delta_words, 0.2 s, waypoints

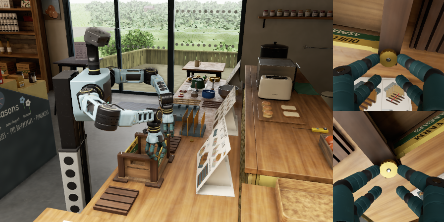R -50 724 1292, 6 100 -6, 74 0 67, 23, tips 18 -19 131, 19 20 131, -19 20 131, -19 -19 131. L 21 724 1557, 9 100 -1, 9 0 100, 23, tips 19 19 132, 19 -20 132, -19 -19 131, -19 19 131. Base. Camera 1676, 0 35 94, 100 0 0

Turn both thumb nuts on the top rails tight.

R left 9 near 4 cw 31 close 15t500504499i500495498m500496499r500504499 L left 4 down 1 near 9 cw 31 close 16t500496497i500508497m500506497r500494497 B500500500
